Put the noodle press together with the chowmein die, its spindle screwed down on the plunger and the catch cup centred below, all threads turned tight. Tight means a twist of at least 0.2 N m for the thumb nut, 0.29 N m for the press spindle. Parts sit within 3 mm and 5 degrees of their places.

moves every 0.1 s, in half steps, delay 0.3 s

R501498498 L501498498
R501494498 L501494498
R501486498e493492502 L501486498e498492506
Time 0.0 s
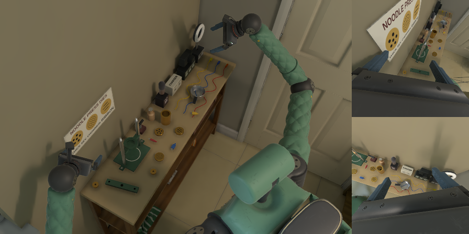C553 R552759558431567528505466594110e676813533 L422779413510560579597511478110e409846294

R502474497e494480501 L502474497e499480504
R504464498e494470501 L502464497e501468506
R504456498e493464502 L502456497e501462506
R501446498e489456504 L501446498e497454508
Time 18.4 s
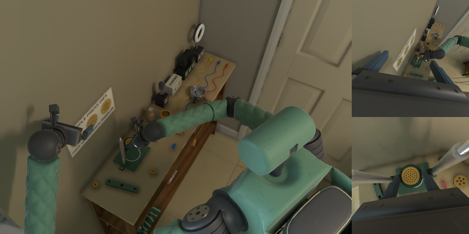C553 R457837464449581529549500587058e587828513 L422729413511560579597511478110e409795295

R554504554500506497500
R562516571498508499500
R564522577497508498500
R563522579498510496525
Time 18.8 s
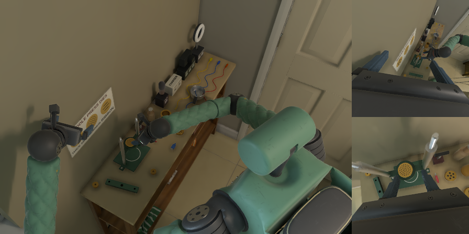C553 R465830464449581530550500586058e592826516 L422729413511560579597511478110e409795295

R564522580500510497500
R566524579498508499500
R566522579497508498500e589486513
R566522579498510496500e580482511
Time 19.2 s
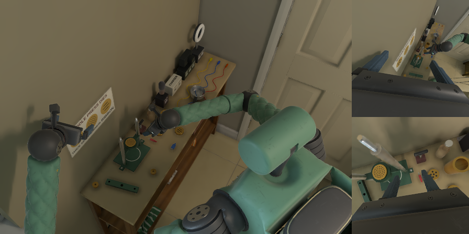C553 R477834480452582531555500584058e610826521 L422729413511560579597511478110e409796294

R561522575500510497500e575484508
R554520567498508499500e568488504
R544514554498506499500
R535510540
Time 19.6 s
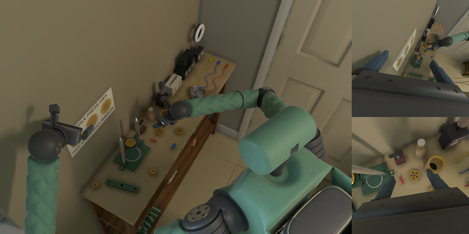C553 R491839497456584533560500580083e631823524 L422729413511560579597511478110e409796294

R523506526500502500500
R513502515500502500500
R508500509
hold
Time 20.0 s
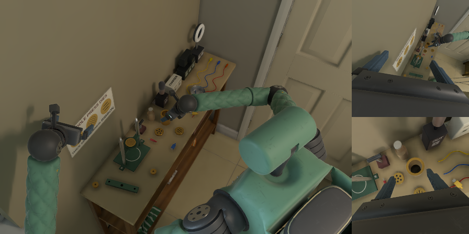C553 R502844511459585535565500576083e644820525 L422729413511560579597511478110e409796294

R504498501
hold
hold
hold
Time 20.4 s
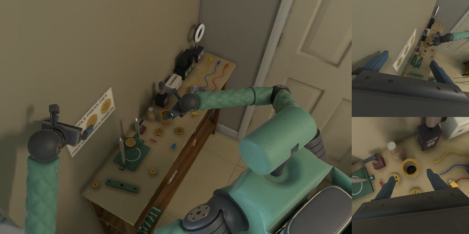C553 R504844513460585535565500576083e646820525 L422729413511560579597511478110e409796294

R498506503
R492516507
R487532513
R484540518500502500500
R482542517
R483536515500500500500
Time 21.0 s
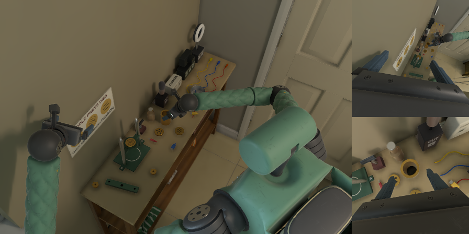C553 R503846514460585535565500576083e646821524 L422729413511560579597511478110e409796294

R490524510
R495512506
R498506503
hold
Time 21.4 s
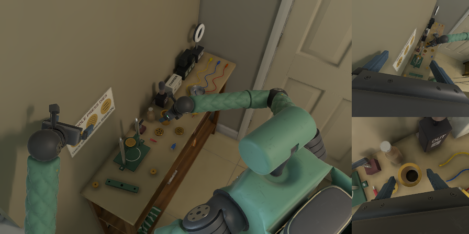C553 R499855518460585535566500575083e643824523 L422729413511560579597511478110e409796294

hold
R503498500500500500462
hold
hold
